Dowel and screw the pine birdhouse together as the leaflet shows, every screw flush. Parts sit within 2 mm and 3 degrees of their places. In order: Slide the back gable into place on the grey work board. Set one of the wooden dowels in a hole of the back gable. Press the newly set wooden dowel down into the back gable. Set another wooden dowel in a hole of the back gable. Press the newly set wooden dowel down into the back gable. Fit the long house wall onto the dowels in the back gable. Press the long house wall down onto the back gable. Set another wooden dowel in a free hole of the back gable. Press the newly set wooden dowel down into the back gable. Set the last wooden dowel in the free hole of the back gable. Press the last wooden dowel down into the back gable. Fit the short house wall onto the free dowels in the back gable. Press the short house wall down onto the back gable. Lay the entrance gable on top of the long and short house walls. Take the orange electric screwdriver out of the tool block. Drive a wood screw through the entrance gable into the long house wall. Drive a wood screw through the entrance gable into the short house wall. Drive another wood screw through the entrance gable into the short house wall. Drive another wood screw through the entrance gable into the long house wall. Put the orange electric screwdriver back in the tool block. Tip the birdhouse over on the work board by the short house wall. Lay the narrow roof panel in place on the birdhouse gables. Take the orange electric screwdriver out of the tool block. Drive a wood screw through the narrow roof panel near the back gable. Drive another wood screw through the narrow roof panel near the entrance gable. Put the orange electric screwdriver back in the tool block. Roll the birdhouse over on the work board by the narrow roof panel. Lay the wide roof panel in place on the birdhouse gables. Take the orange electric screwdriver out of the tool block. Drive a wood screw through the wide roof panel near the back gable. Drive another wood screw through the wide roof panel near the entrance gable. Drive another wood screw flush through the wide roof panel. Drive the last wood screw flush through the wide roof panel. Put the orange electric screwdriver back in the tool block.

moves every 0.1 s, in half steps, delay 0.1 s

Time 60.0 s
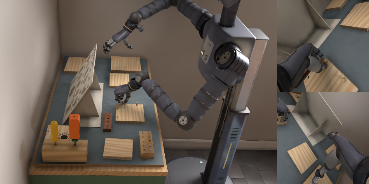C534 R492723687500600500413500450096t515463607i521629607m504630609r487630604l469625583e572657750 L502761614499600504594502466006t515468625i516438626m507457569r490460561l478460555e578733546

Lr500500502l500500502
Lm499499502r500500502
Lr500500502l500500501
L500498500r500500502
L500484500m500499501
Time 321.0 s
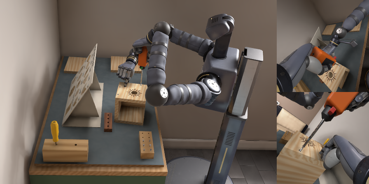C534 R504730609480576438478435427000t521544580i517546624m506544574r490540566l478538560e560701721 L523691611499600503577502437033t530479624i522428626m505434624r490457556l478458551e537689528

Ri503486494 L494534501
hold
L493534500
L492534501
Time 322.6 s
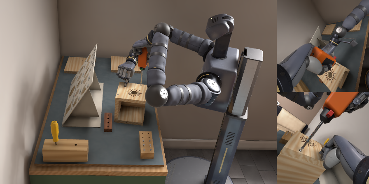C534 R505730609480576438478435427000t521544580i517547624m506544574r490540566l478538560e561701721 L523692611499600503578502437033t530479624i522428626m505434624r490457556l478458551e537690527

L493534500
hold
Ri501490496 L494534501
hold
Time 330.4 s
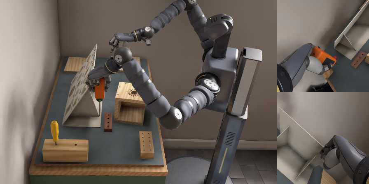C534 R484704653443581488423442473000t521544580i517548624m506544574r490540566l478538560e587649713 L475699544499600500596501471032t532478624i521428626m505435624r490457556l478458551e552702509

R547536551516522465500e549444419 L451512435499488502500
R549532538512514467500e543458427 L456510441499490502500
R552524518508504469500e533476462 L461510447500490503500
R553520501504496471500e519496514 L464508454500490503500
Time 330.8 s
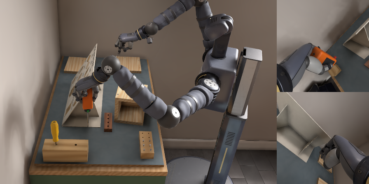C534 R495712664464593504408466481000t521544580i517548624m506544574r490540566l478538560e597638699 L464702529499600500598501480032t532479624i521428626m505435624r490457556l478458551e550702510

R556522498501492471500e502516566 L464508457499492502500
R568522495499490467500e490540609 L461512452499490502500
R577518489496486465500e486556618 L460520449499490502500
R570512489495486469500e488554592 L476530465499494502500
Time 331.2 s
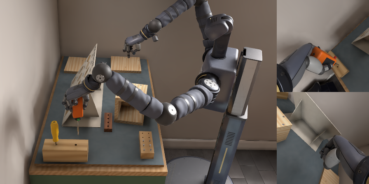C534 R510716663486599503404488475000t521544580i517548624m506544574r490540566l478538560e599641711 L455706517498600500599502487032t532478624i521428626m505435624r490457556l478458551e547701513

R551504490496490478500e493536554 L492534487
R530502492497494488500 L501522496
L503506500
R502500501
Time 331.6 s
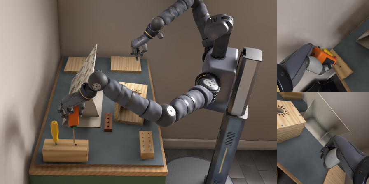C534 R520718661500600500405500468000t521544580i517548624m506544574r490540566l478538560e598649724 L453712514498600500599502489032t532479624i521428626m505435624r490457556l478458551e547703513

hold
hold
hold
Lt495468489
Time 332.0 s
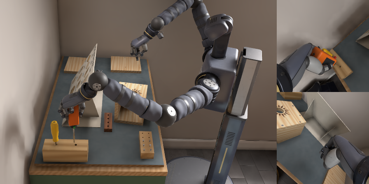C534 R519718661500600500405500468000t521544580i517548624m506544574r490540566l478538560e598649725 L453712514498600500599502489032t532479624i521428626m505435624r490457556l478458551e547703513

L506494502
hold
L503494502
hold
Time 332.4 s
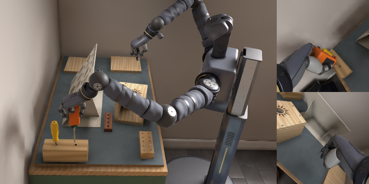C534 R519718661500600500405500468000t521544580i517548624m506544574r490540566l478538560e598649725 L454711514498600500599502489032t532479623i521428626m505435624r490457556l478458551e547703512

hold
L504500501500504500500
L504504501500508500500
L503508500500510500500
L503512500501508498500
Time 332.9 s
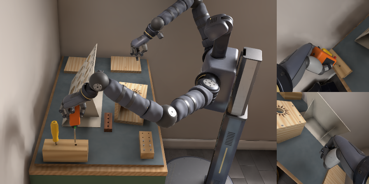C534 R519718661500600500405500468000t521544580i517548624m506544574r490540566l478538560e598649725 L454712514498600500599502486032t532479623i521428626m505435624r490457556l478458551e547703512

L503518500
L502528501
L502542501
L502554501e523512482
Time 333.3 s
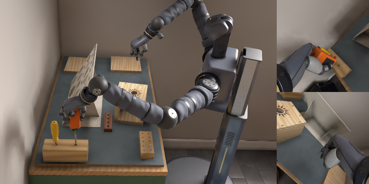C534 R519718661500600500405500468000t521544580i517548624m506544574r490540566l478538560e598649725 L454717514499600500598501482032t532479624i521428626m505435624r490457556l478458551e549705511

L500562500e523516482
L501548498500500500500e517514487
L502524501
hold
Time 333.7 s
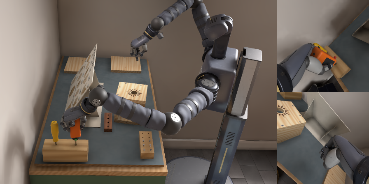C534 R519718661500600500405500468000t521544580i517548624m506544574r490540566l478538560e598649725 L454729514499600500598501482032t532479623i521428626m505435624r490457556l478458551e553708508

hold
hold
L500500500t496475494i500515497m501510496
Lt498491499i500505499m500503499
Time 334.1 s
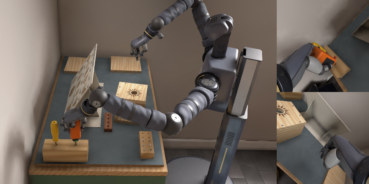C534 R519718661500600500405500468000t521544580i517548624m506544574r490540566l478538560e598649725 L454730514498600500598501482032t532479623i521428626m505435624r490457556l478458551e553709507

Lt500501500i500499500m500499500
Lt500502500i500498500m499498500
Lt500503500i500497500m500497500
L503498500t500503500i500496500m500496500
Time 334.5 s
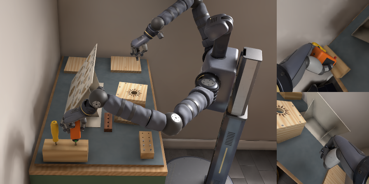C534 R519718661500600500405500468000t521544580i517548624m506544574r490540566l478538560e598649725 L454730514498600500598502482036t532481624i521426626m505433625r490457556l478458551e553709507

Lt492511500i501488499m500486500r500502504l500502504
Lt488514501i501485500m501482501r500501504l500501503
Lt487511501i502489500m501484501r500502507l501502506
Lt490505500i501497500l500500503
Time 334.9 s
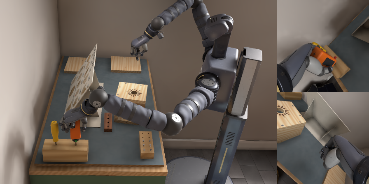C534 R519718661500600500405500468000t521544580i517548624m506544574r490540566l478538560e598649725 L455730514498600500598502482057t526490624i522415625m505420625r490459559l478459553e553709507

Li501501500r500500504l500500503
Lt497500500r500500502l500500502
Lt498500500r500500502
hold
